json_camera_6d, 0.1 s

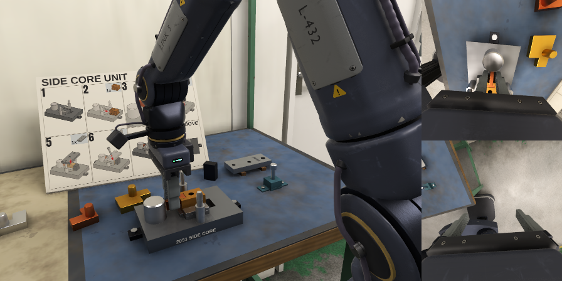R 511 -196 637, 3 94 34, 97 -11 22, 110. L -75 115 575, 3 94 35, -42 -31 85, 17. Base. Camera 363, -3 -94 -35
{"right": {"position": [0.511, -0.196, 0.637], "rotation": [-0.241, -0.328, 0.914, 0.970, -0.112, 0.216], "gripper": 0.110}, "left": {"position": [-0.075, 0.115, 0.575], "rotation": [-0.906, 0.173, -0.386, -0.422, -0.307, 0.853], "gripper": 0.017}, "base": [0.000, 0.000, 0.000]}

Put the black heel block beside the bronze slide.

{"right": {"position": [0.511, -0.196, 0.637], "rotation": [-0.241, -0.328, 0.913, 0.970, -0.113, 0.216], "gripper": 0.110}, "left": {"position": [-0.076, 0.107, 0.572], "rotation": [-0.906, 0.174, -0.386, -0.422, -0.309, 0.852], "gripper": 0.022}, "base": [0.000, 0.000, 0.000]}
